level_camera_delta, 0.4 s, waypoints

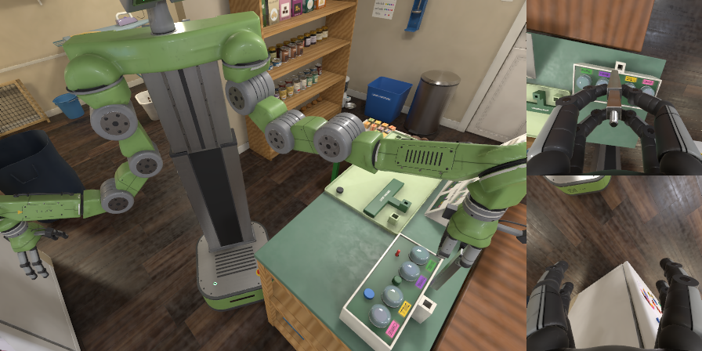R -803 746 444, 0 100 0, 13 0 -99, 126, tips 18 -74 147, 18 74 147, -18 74 147, -18 -74 147. L 387 551 291, 5 100 -4, -60 0 -80, 11, tips 19 13 145, 18 -14 145, -18 -5 142, -18 4 141. Base. Camera 853, -5 69 72, 100 8 0

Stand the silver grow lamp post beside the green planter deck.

R500500500m500500500r500500500 L497533478499517499489t500469481i500544469m500534476r500468476 B500500500
